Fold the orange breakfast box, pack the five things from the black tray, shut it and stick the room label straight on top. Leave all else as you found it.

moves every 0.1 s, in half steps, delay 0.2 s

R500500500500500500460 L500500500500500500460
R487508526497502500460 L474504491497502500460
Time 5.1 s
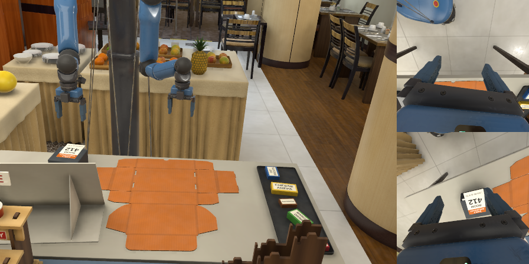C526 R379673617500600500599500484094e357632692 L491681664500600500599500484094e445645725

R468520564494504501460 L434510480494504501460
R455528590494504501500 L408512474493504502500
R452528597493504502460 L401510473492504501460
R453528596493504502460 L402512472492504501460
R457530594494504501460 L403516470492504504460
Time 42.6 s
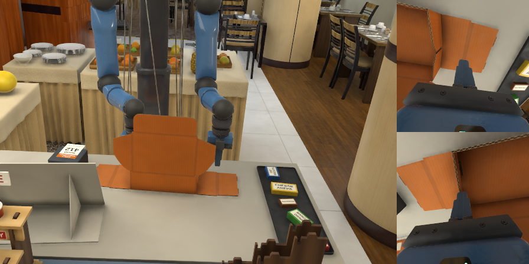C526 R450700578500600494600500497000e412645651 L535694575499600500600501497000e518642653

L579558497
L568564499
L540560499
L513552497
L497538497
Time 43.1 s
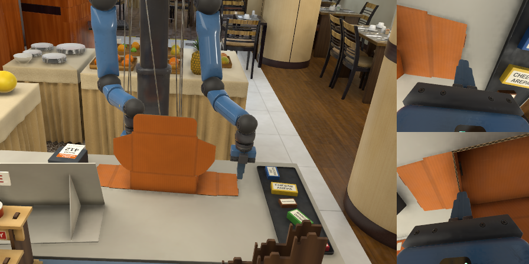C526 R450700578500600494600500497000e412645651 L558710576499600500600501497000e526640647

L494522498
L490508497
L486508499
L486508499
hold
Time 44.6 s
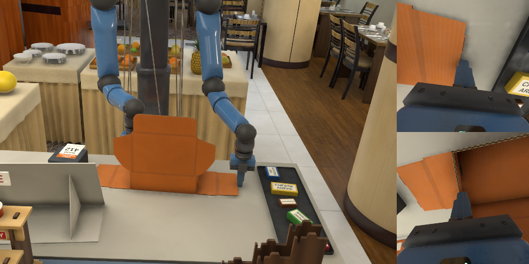C526 R450700578500600494600500497000e412645651 L556716575500600500600500497000e526640647

L486466499
L480460499
L473460499
L464466499
L460474498
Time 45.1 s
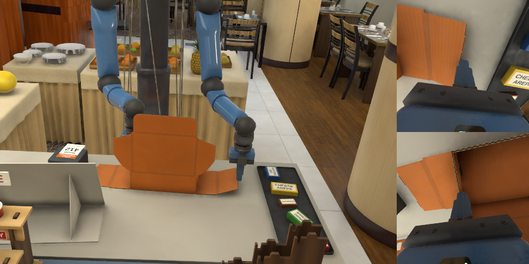C526 R450700578500600494600500497000e412645651 L554708576500600500600500498000e524641649

L460482498
L460490498
L473498499499500502500
L522508495490500502500
L571514488477500502500
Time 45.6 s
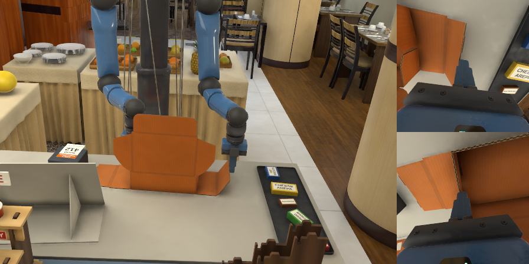C526 R450700578500600494600500497000e412645651 L545700576501600499600499498000e521642652

L577530485470500502500
L557544484467500499500
L527554489474500500500
L503552493484500500500
L495534496
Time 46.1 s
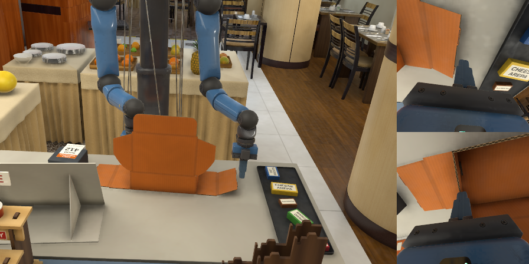C526 R450700578500600494600500497000e412645651 L558706573499598479600500498000e523643656

L497512497
hold
hold
L490500500
L480496499
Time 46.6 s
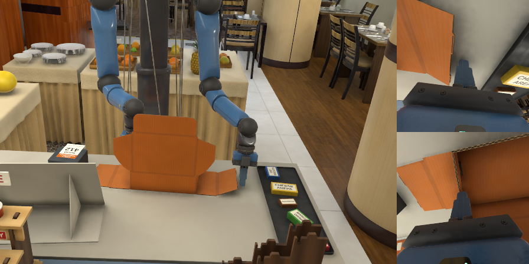C526 R450700578500600494600500497000e412645651 L558713572499596473600501498000e523643658

L481486498
L484472497
L478452498
L464436499
L450430498
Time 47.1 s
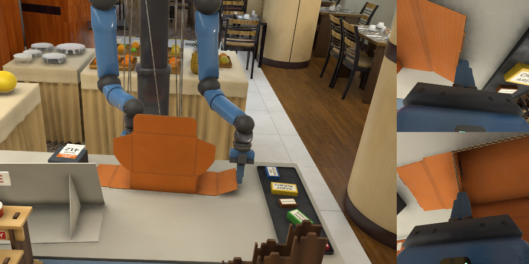C526 R450700578500600494600500497000e412645651 L555710572499596473600500498000e521644660

L437432498500500500540
L432442499500500500540
L433454497500500500540
R499518504 L436466497500500503540
L441474496500502503540
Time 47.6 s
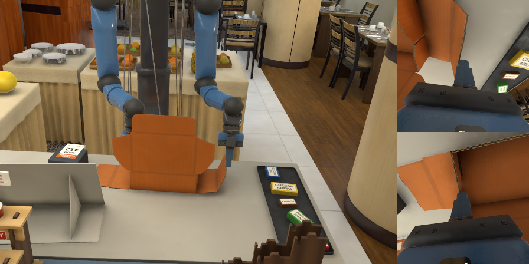C526 R450700578500600494600500497000e412645651 L539691573500596473600499498000e516645665

L464486497499502502540
L487496497499500502540
L497500497500500500540
L500502497500500500529
hold
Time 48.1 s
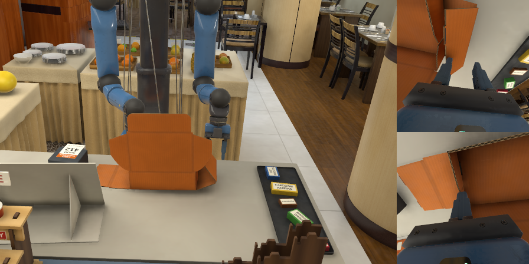C526 R450700578500600494600500497000e412645651 L529686573499596472600500497055e515645666

hold
R496518505
L494500498500500503500
L468500498501500511500
L442502499501500518500
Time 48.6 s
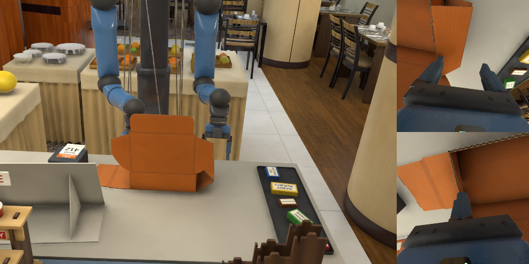C526 R451700578500600494600500497000e412645651 L529686573499596472600500497083e515645666

L429518499501500524500
L429534499501500527500
L447542498501500524500
L470542499501500518470
L486540499501500511500
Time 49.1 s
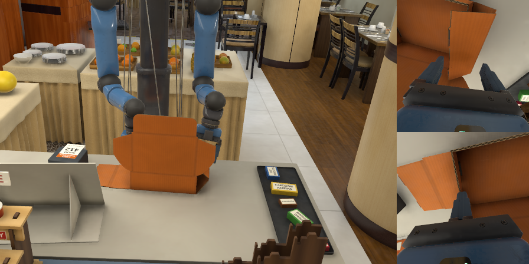C526 R450700578500600494600500497000e412645651 L513690573481594473598519497084e515645668

L493534499499500504468
L490524500500500500500
L482522501502500501467
L483520499
L486516499
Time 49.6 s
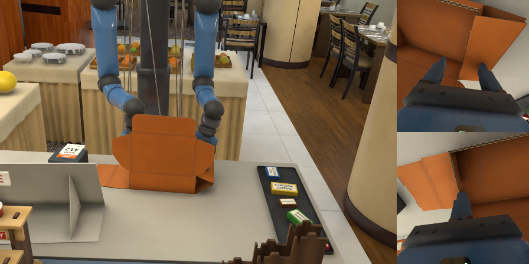C526 R451700578500600494600500497000e412645651 L511697574478593472597523498059e514645668

hold
L490518500
L489530501506502502500
L487546503510502498500
L487558503511502496500
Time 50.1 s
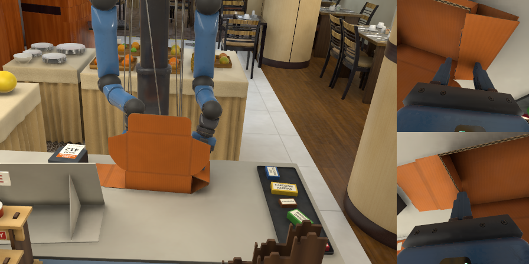C526 R450700578499600494600500497000e412645651 L510697573479594473598521498050e514645668

L486568504510502498495
L489570504508502496500
L498542496506502489495
L501532498504500483500
L503530500504500480500
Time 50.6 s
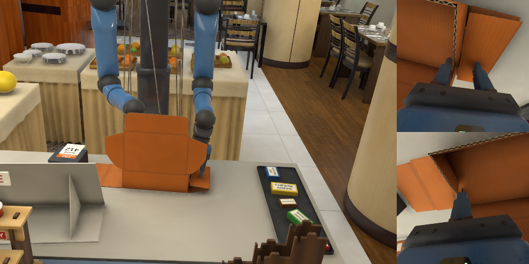C526 R450701578500600495600500497000e412645651 L509709574488597481599511497049e514645665

L504528501504500480500
L506520499502500481492
L511512499501500486500
L518508499500500490478
R500508500 L521506499
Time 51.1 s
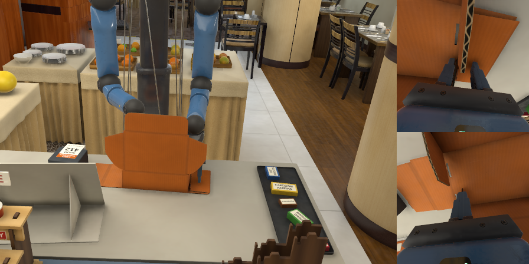C526 R450701578500600494600500497000e412645651 L510714575505598482600494497037e512644663

R500504500 L523506498501500498476
R500504500 L517504498501498498500
L514502499
hold
L502502501500500497500
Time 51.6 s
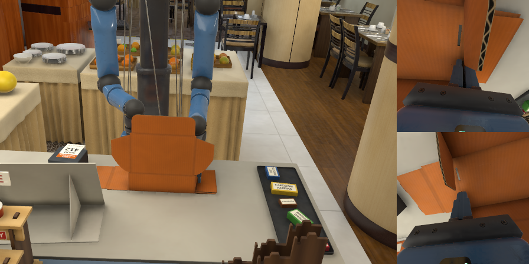C526 R450701578500600495600500497000e412645651 L514714574506598483600493497008e513645663

L499504502499500504500
L494504501500500513500
L496504499500498510500
L500504500
L500504500499500502500
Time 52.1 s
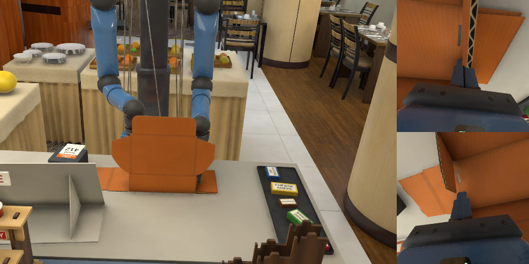C526 R450701578500600495600500497000e412645651 L513714574500599483600500497007e513644663

hold
hold
R499474479490492500500
R497456459483484499500
R496482458487488500500
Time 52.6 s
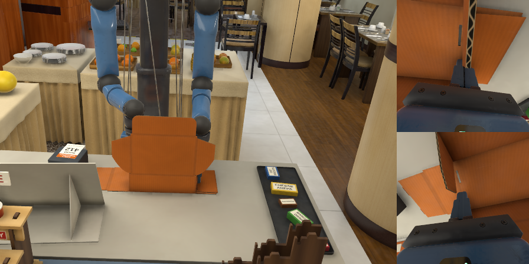C526 R450699577500600492600500500000e412645651 L513714574499599483600500497006e513645663

R496516466492496501500 L500502500500500500518
R499524482 L500500500
R499516494 L500496500
R500510500
hold
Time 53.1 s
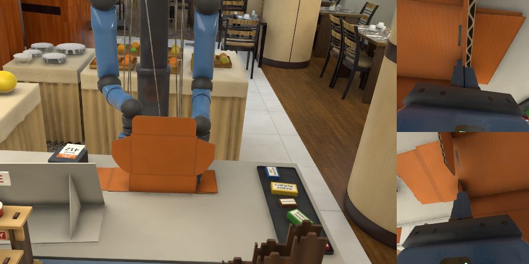C526 R449698569500599485600500505000e412645649 L513714575499599483600500497006e513644663

hold
L500496500500498500500
L496472505500492500500
L491446508500486500500
L491430505500488500500
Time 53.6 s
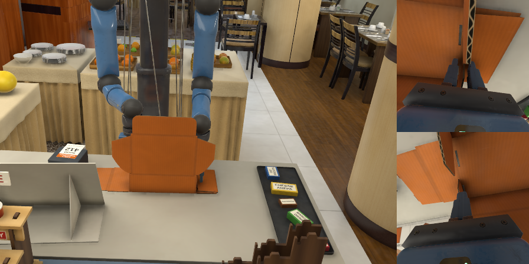C526 R449699569500599484600500505000e412645649 L513711575500599483600500500024e513645665

L494426498
L497434485503500500500
L499448473504500501500
L499472479
L499492492
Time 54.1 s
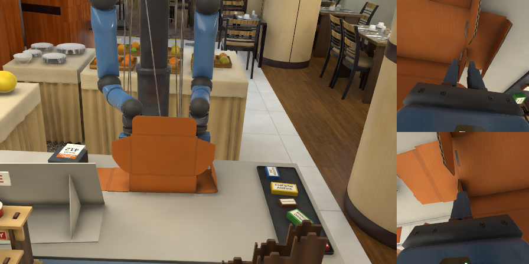C526 R449699569500599484600500505000e412645649 L511693573501599484600500505024e513644662

hold
L500500500500500500476
hold
L500502497
hold
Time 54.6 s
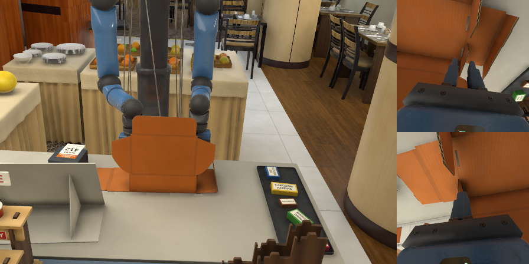C526 R449699569500599484600500505000e412645649 L511692573500599484600500505024e513644661

hold
hold
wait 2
L500512500
L500524500
L500530500
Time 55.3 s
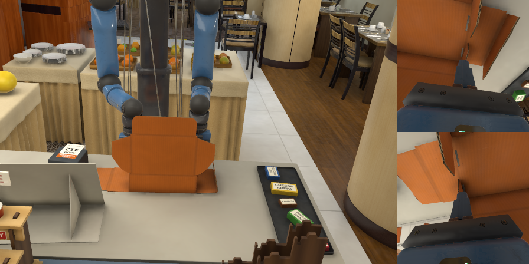C526 R449699569500599484600500505000e412645649 L511692572500599484600500505000e513644661

L500528500500498500500
L500522500
R499504504 L501516498
R496476515
R492446532500498500500 L501508498
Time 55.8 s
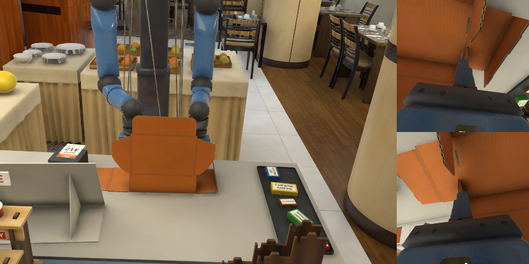C526 R449698569500599484600500505000e412645649 L511699573501599484600500506000e513644662

R490446554496498499500
R489466571
R489494571504500501500
R492516558512500502500
R497526529510500500500
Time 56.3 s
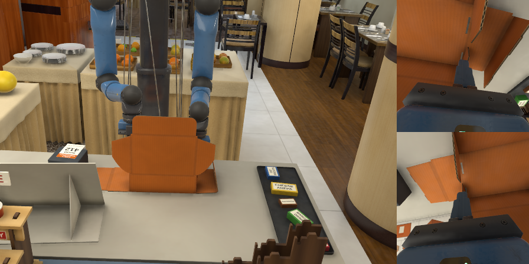C526 R447688583501598482600500506000e406645661 L511699573501599484600500506000e513644662

R502530501
R504524480
R504526473
R502530468
R502532468
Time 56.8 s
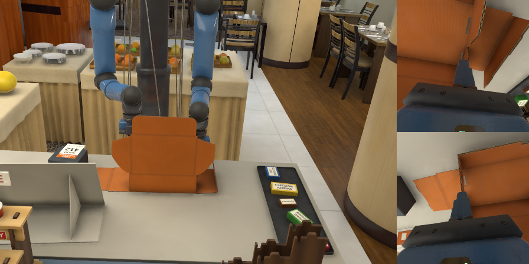C526 R447692586501599487600500506000e406645662 L511699573501599484600500506000e513644662

R501534473
R502536476
R503532477502500501500
R504524480502500501500
R502520488509500502500
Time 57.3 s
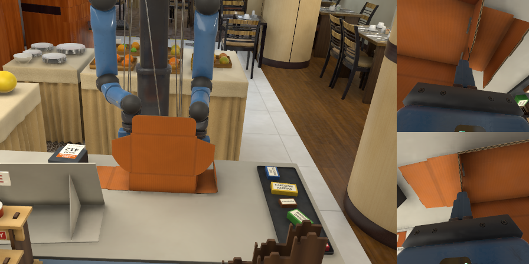C526 R448698577501599487600500506000e410645655 L511699573501599484600500506000e513644662

R501518493514500501500
hold
R499520494506500499500
hold
hold
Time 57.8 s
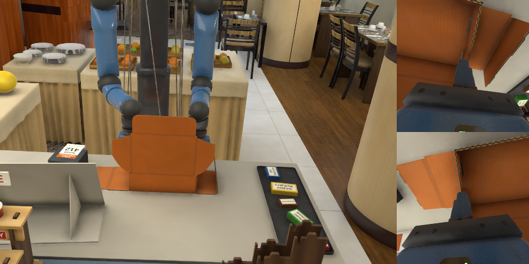C526 R448700575500600494600500506000e412645649 L511699573501599483600500506000e513644662

R500512500502504501500
R501504506502506501500
R501508506
R499512504
R500516503
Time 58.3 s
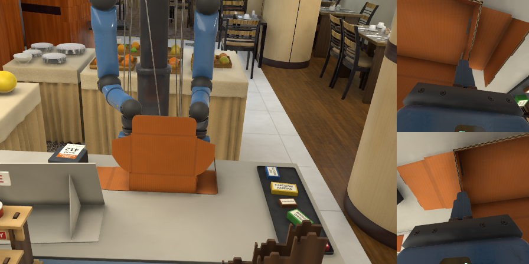C526 R448700575500600494600500504000e412645649 L511699573501599484600500506000e513644662

R500520503 L500504500
L503480500503502500500
R497520503 L510456503503506503540
L535458508504504511540
L561476516509502518540
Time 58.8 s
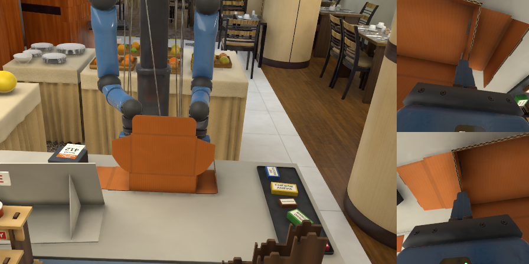C526 R449700575500600494600500503000e412645650 L512696573500599484600500505000e513644661

L572486520511502522540
L567488519511500522540
L542494511507500513540
L514498501502500504534
hold
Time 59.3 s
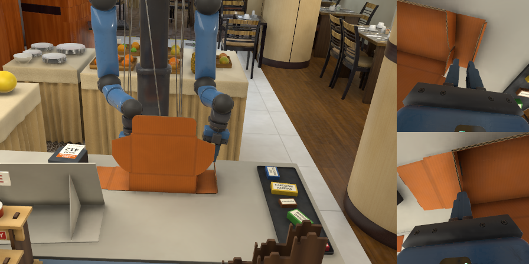C526 R449700575500600494600500503000e412645650 L526690577485598491599516504028e517644659

hold
hold
L500508497
L500540497
L497576497
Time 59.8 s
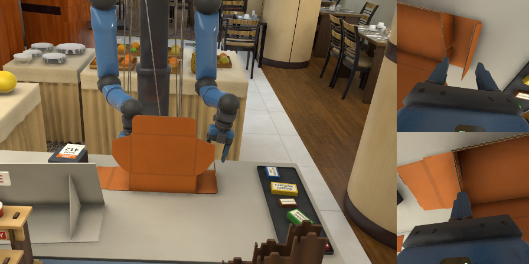C526 R449700575500600494600500503000e412645650 L528689578483598492598518504062e518644659

L496590499
L497586497
L495570496
L494552498
L488528498
